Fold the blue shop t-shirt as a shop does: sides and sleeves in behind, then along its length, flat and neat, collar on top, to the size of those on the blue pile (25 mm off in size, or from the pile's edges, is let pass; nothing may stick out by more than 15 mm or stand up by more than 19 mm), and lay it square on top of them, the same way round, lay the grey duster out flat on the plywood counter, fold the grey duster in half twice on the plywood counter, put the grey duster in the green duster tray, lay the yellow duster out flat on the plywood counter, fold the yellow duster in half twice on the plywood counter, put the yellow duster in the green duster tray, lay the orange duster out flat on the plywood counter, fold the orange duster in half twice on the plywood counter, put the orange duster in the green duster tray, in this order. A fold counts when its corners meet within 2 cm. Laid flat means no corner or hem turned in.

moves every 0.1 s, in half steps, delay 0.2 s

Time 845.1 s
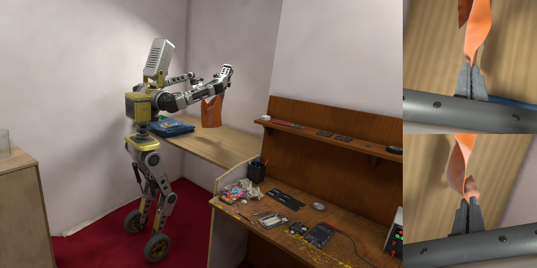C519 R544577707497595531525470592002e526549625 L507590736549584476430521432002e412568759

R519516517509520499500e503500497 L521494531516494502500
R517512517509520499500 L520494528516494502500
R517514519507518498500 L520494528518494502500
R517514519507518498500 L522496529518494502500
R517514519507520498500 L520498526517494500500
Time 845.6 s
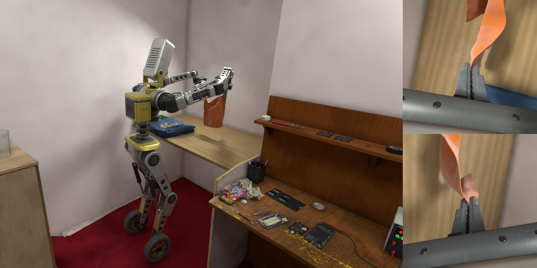C519 R549580711504592538541464584002e526550624 L512588744548587491433530432002e418564757

R517514517509520499500 L519498524517496500500
R517514517509518499500 L519498524516496502500
R518512515507514498500 L518498521515494501500
R517512517506512496500 L516500521513494498500
R517510517508510496500 L514502520513496498500
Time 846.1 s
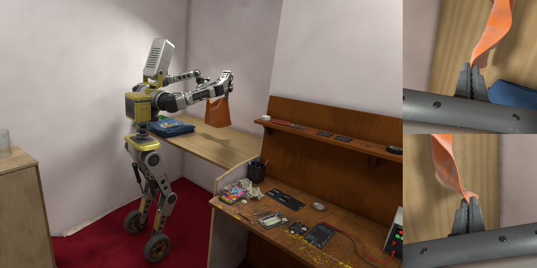C519 R554584716512589543554458573002e527552625 L518588751547588507436540434002e423561753

R517510517508510496500 L515502518513496500500
R516512514506510496500 L516502516513496500500
R514512514506508496500 L512502515513496498500
R507506509 L505502510
R503500503503502499500
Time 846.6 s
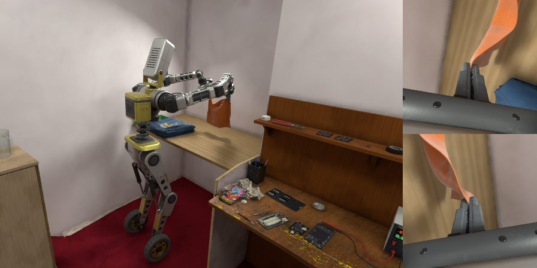C519 R559587720520586547559452564002e527554627 L522588756546586520439548437002e427559751

L500500500
hold
R500500500
hold
hold
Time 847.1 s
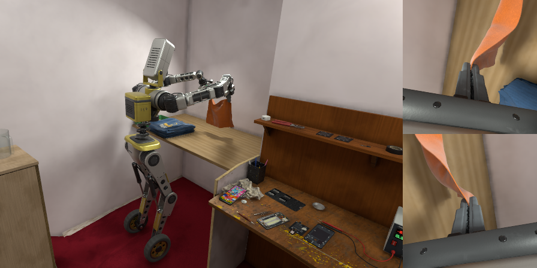C519 R560588721522585548560449562002e527555627 L523588758547585523440550438002e427559751

hold
hold
hold
hold
hold
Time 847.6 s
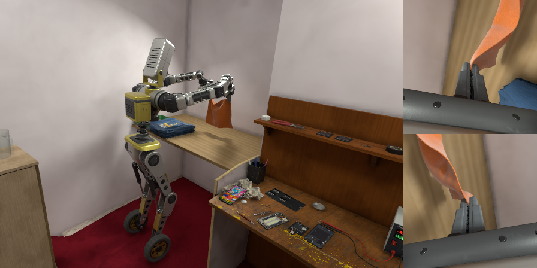C519 R560588721522585548560449562002e527555627 L523588758547585523440550438002e427559751

hold
hold
hold
hold
hold
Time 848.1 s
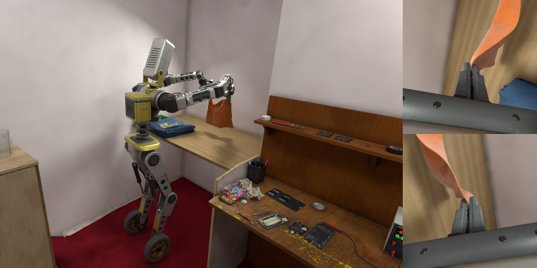C519 R560588721522585548560450562002e527555627 L523588758547585523440550438002e427559751

hold
hold
hold
hold
hold
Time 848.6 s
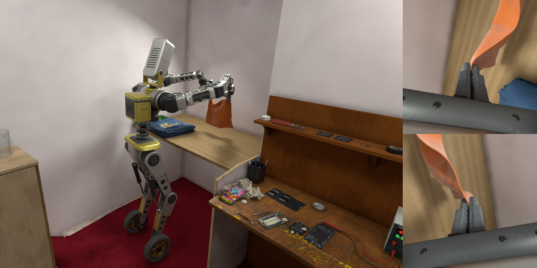C519 R560588721522585548560450562002e527555627 L523588758547585523440550438002e427559751

hold
hold
hold
hold
hold
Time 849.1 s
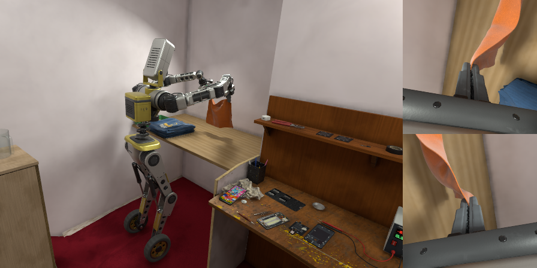C519 R560588721522585548560450562002e527555627 L523588758547585523440550438002e427559751

hold
hold
hold
hold
hold
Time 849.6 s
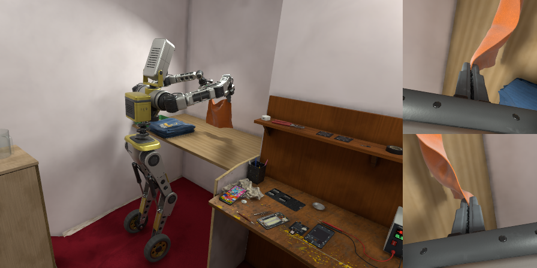C519 R560588721522585548560450562002e527555627 L523588758547585523440550438002e427559751

hold
hold
hold
hold
hold
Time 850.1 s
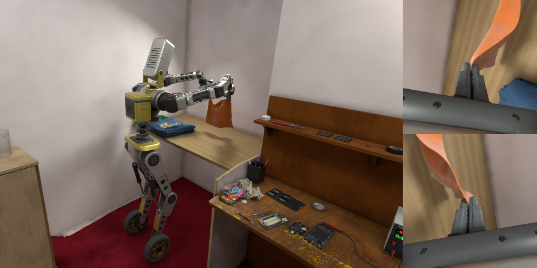C519 R560588721522585548560450562002e527555627 L523588758547585523440550438002e427559751

hold
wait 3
R508508494497504497500 L501510504502500501500
R516518491494506494500 L500518506501498503500
R519522490492506493500 L497522508501498503500
R517522489492506493500 L498522506502498501500
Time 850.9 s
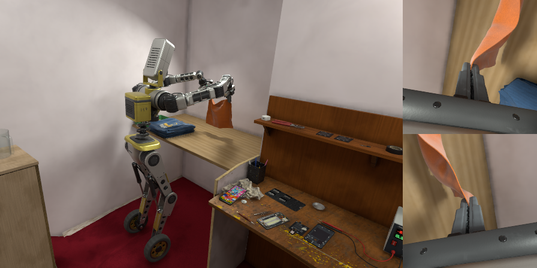C519 R561589721524585546560450562002e527555627 L523590758546585524440550438002e427560751

R515524488492506493500e497496501 L498524506504498501500e497502503
R515526488493506491500 L499526502
R515526488494506492500 L500526500501498503500
R513528488496506494500 L503530499501498503500
R510530489496506494500 L503530497
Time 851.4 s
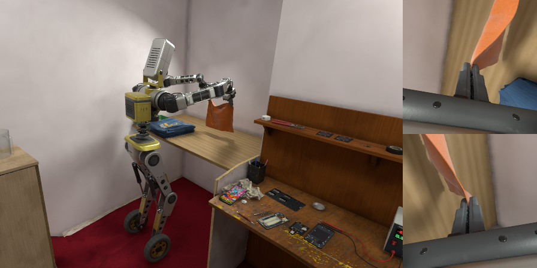C519 R565596718533586538560450562002e527555628 L523596759545586526440550438002e427561751

R510532489494506494500 L501530496502500501500
R508532490493504495500 L501532496504498501500
R504530489495504496500 L500532494
R495528479 L491528482
R485526469 L480526472
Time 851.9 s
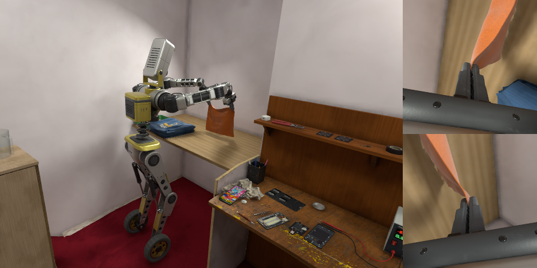C519 R568605715538587532560450563002e528558627 L523605758543586528440550438002e428565751

R474526461 L474526461499500502500
R469528457e510494453 L469528457
R464528453 L464528453e481500510
R460530452 L460530452
R457534449498500499500 L457534449
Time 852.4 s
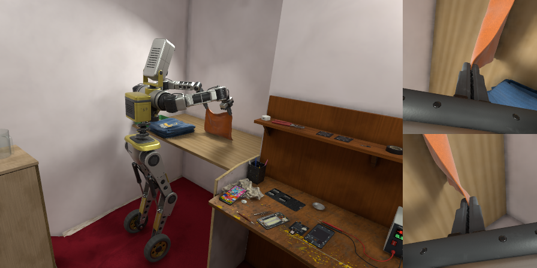C519 R562612705540586532560450562002e530558618 L517612749542586528440550438002e425568754

R454538450 L454538450
R454542450 L453542452
R454544450 L454544450
R453544452 L454544450
R455544452 L455544452
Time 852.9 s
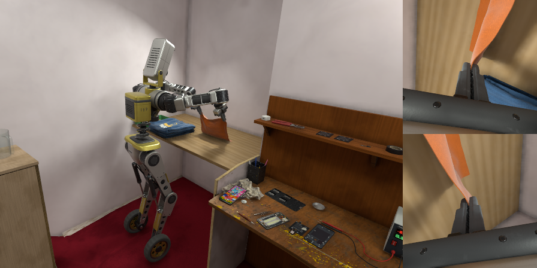C519 R550622691540586531560450562002e532560605 L504622736542586528440550438002e419571757

R457544453e501510468 L457544455e499514504
R458544456 L457544455
R458544457 L457542455
R458546456 L458544456
R458546456 L461544454
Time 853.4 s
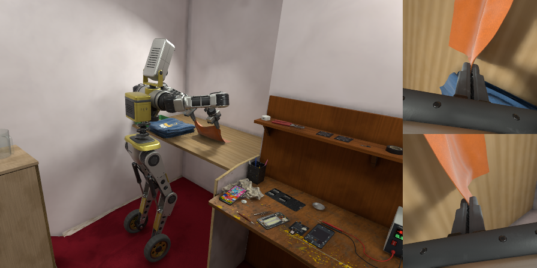C519 R537634679540586531560450562002e533564596 L492634723542586528440550438002e418576758

R458546456 L460546456
R460546456 L460546456
R462546459 L460546458
R465544462 L463544461
R466540465e499522491 L466542465e515528486
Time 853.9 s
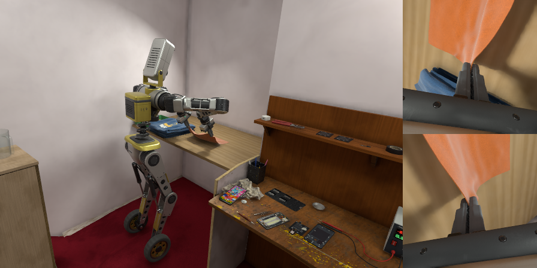C519 R526647667540586531560450562002e533571590 L481646711542586528440550438002e420584756

R469538468e498520493 L469536468
R472534471 L471534468
R474532472e496530486 L474532472
R475528474e494536481 L477528475
R480524478 L478524477
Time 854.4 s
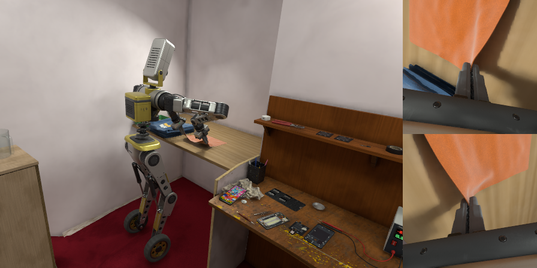C519 R517657658540586531560450563002e532578587 L472657702542586528440550438002e423593753

R481522481 L481522481
R483518483 L484518484
R486514486 L488512487
R494508492 L493506491
R499502497
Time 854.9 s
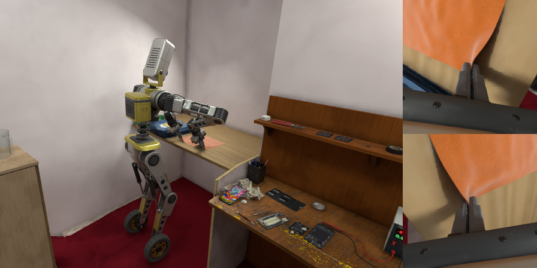C519 R512663653540586531560450562002e531585584 L467663697542586528440550437002e425599750

hold
hold
R503502499499500502500 L497502501501498503500
R504502495499500504500e495504479 L497504501501498504500
R505502493499500504500 L496504501500498506500
R503504492501500504500 L496502501500498506500
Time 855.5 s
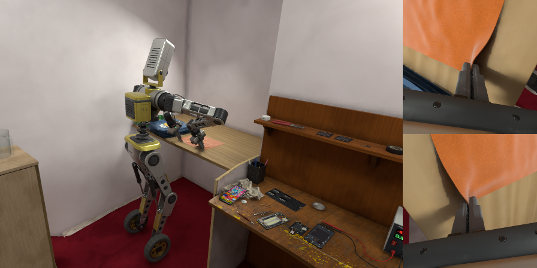C519 R512664652539587530560451563002e531586584 L466664696541587529440549437002e425601749

hold
R501500498499500502500
hold
hold
R495500496494498506511 L497500497494500506511
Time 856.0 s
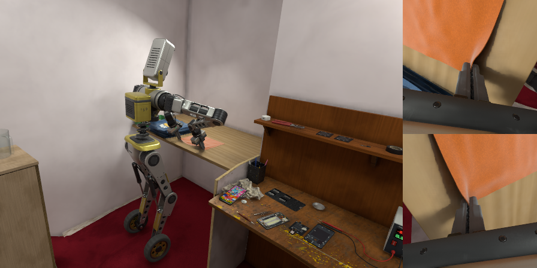C519 R512664651536588530562453563002e529586580 L465664696537588529438547437002e426601749

R492500493489498513525 L493500491488500511525
R491500490486500514500 L491500490485500512500
R489498488486500514513 L489500488485500514513
R489498490486500514500 L489498490486500514500
R491498490486500514500 L491498490487500512500
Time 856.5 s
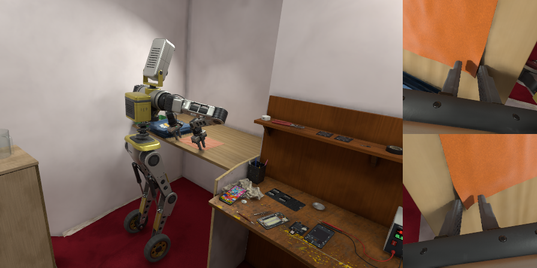C519 R510664649528593523565464567039e530584580 L464664694530593521435536433039e424600750

R491496490490500509500 L491494490490500509500
R493490491496500505500 L493490491494500506500
R496482494498500506500 L498482495496500505500
R501476503497498508500 L504476501496500505500
R503470510497498508500 L507470505496500505500
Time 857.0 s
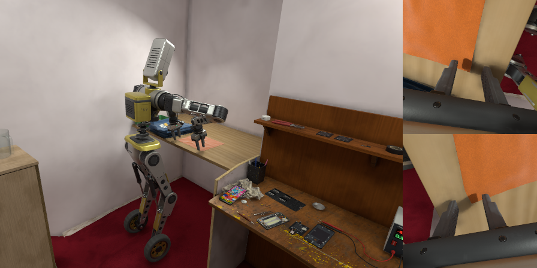C519 R508662646519597515568476570040e530581580 L461662692521597512432524430040e422599751

R506466513497500508500 L511466506496498505500
R507470515499500508500 L514470507498498506500
R510478519499500508500 L518478510498500506500e504476506
R514486522497498508500 L523484514496500505500
R516492527497498508500 L527492520494500504500
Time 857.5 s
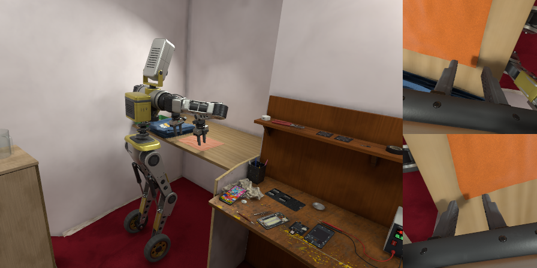C519 R509654649512598514569482570040e530577579 L464654693516598510432518429040e423594753

R524494534497500508500 L533496527494500504500
R528496540495500507497 L540496531494500506497
R532496547495500507500 L545496535494500506500
R534498548498500506500 L544498537494500504500
R523498531 L527500525
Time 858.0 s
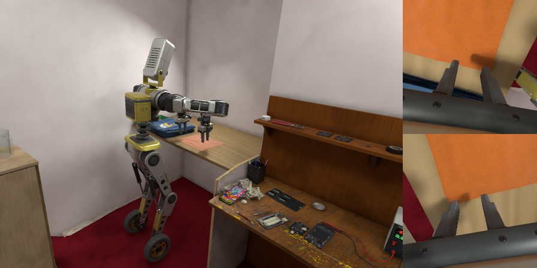C519 R515652658505599511569489572037e532575585 L473652700511599504431511428037e422590754

R507500511 L510500508
R500500500500500500500
hold
L500500500
hold
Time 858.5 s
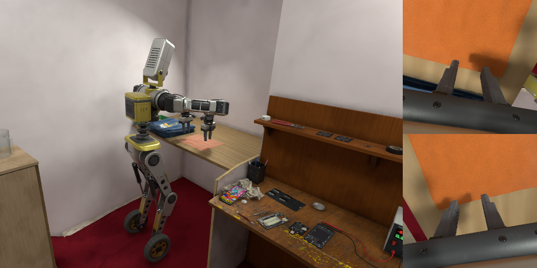C519 R519652664502599510569491572037e533575591 L478652704510599502431509428037e422589754

hold
R518500521499500502500 L521500518499500502500
R534502542497500503500 L542502538497500503500
R540504550497500503500 L548504545497500503500
R538504549497500503500e504500548 L545504541497500503500
R535504544497500503500e502498549 L542504536497500503500
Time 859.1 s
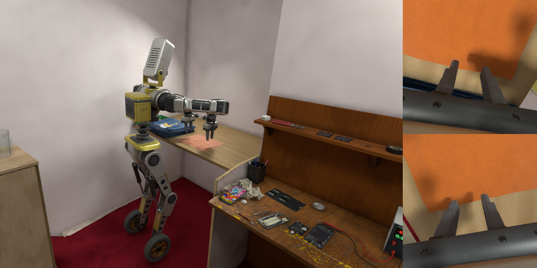C519 R524652669501600509569493572037e533575595 L484652709508600501431507428037e423589754

R536504542497500503500 L542506538497500503500
R535506540497500503500 L538506537497500501500
R531506539497500501500 L535506534497500501500
R530508536497500501500 L534508531497500501500
R528510533497500501500 L532508528497500503500
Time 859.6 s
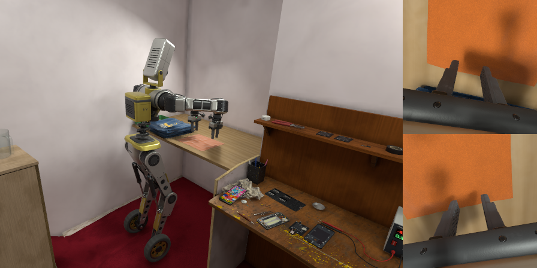C519 R534654681498600505570498572037e534576608 L495654719505600498431502428037e427589751

R527510531499500502500 L530510528
R526512528499500502500 L529512527497500501500e522498486
R524514528497500501500 L527514526497500501500
R524514528497500501500 L527514526499500502500
R523516525497500503500 L524516523499500502500
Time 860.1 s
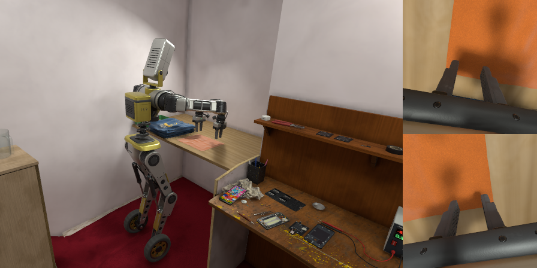C519 R542657689495600503569501572037e532580619 L503657727503600495430499428037e432590748

R520516520 L520516520497500501500
R511510512 L511512512
L503504503
hold
hold
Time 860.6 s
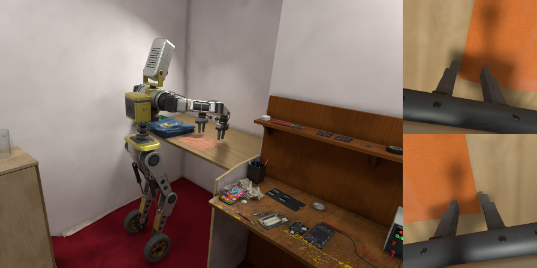C519 R546660695494600501569503572037e529584628 L508660732501600493430496428037e437592743

R503510503 L501510503
R503522503 L501522503
R501524504e494506511 L500526500
R501522503 L500522500
R502518501 L500518500
